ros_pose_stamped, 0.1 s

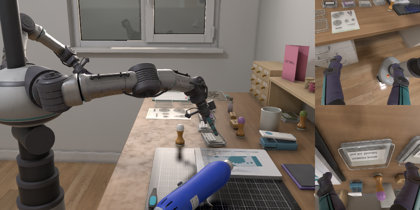R 515 -318 808, 33 -25 -91, 60 80 0, 83, tips 0 -64 87, 8 63 88, -8 63 88. L 345 236 913, 30 -64 -71, -91 -42 0, 83, tips 0 50 96, 8 -49 97, -8 -49 97. Camera -267 -919 1176, 63 72 -28, 75 -66 0
right_pose: {position: {x: 0.5148, y: -0.3184, z: 0.8081}, orientation: {x: 0.312, y: 0.926, z: -0.067, w: 0.202}}
right_gripper: {position: 0.0832}
right_thumb: {thumb_x: 0.0000, thumb_y: -0.0636, thumb_z: 0.0867}
right_index: {index_x: 0.0076, index_y: 0.0629, index_z: 0.0878}
right_middle: {middle_x: -0.0076, middle_y: 0.0633, middle_z: 0.0876}
left_pose: {position: {x: 0.3449, y: 0.2361, z: 0.9128}, orientation: {x: 0.779, y: -0.497, z: 0.322, w: 0.207}}
left_gripper: {position: 0.0832}
left_thumb: {thumb_x: 0.0000, thumb_y: 0.0500, thumb_z: 0.0960}
left_index: {index_x: 0.0076, index_y: -0.0493, index_z: 0.0967}
left_middle: {middle_x: -0.0076, middle_y: -0.0493, middle_z: 0.0967}

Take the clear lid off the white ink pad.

right_pose: {position: {x: 0.5170, y: -0.3190, z: 0.7848}, orientation: {x: 0.311, y: 0.926, z: -0.067, w: 0.201}}
right_thumb: {thumb_x: 0.0000, thumb_y: -0.0635, thumb_z: 0.0868}
right_index: {index_x: 0.0076, index_y: 0.0629, index_z: 0.0874}
right_middle: {middle_x: -0.0076, middle_y: 0.0637, middle_z: 0.0876}
left_pose: {position: {x: 0.3449, y: 0.2362, z: 0.9128}, orientation: {x: 0.779, y: -0.497, z: 0.322, w: 0.206}}
